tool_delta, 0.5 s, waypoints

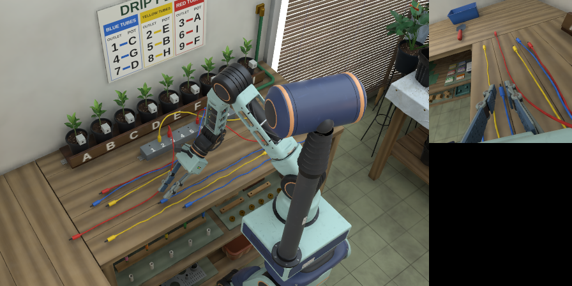R -121 1430 1080, -59 70 -40, -56 0 83, 26. Base. Camera 1486, 3 73 68, 100 -4 0

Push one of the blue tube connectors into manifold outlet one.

R474497523502499498500 B500500500
